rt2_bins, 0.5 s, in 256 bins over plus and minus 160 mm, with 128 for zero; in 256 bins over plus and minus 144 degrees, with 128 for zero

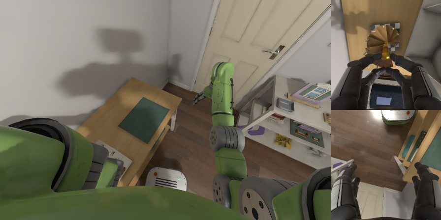R 568 -177 277, 0 0 -100, 0 100 0, 126, tips 18 -74 147, 18 74 147, -18 74 147, -18 -74 147. L 42 661 227, -7 1 -100, -22 -98 0, 15, tips 19 15 146, 18 -16 146, -18 -5 145, -18 5 145. Base. Camera 100 14 872, 53 9 -85, 17 -99 0

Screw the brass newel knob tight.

0 128 128 128 128 128 128 0 128 128 128 128 128 128 128 128 128 128 128 128 138 137 128 128 128 73 253 128 128 128 128 128 128 128 128 128 128 128 128 128 128 128
